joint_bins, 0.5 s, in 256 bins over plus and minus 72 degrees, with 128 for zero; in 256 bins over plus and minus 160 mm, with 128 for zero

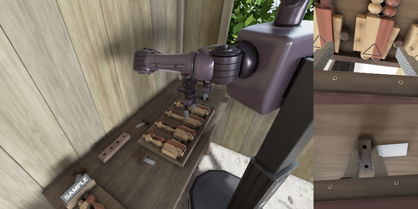R joints 80 19 -128 63 -48 8 -75, 540 -176 817, 0 1 -100, 59 -81 0, 20. L joints 86 39 -114 117 -65 -9 19, 340 123 927, -9 -6 -99, 56 -83 0, 110. Torso joints 847. Base. Camera -259 608 1546, 74 -32 -59, -43 -90 -6

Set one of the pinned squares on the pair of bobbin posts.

128 128 128 128 128 128 128 0 132 131 123 131 130 127 103 255 128 128 128 128
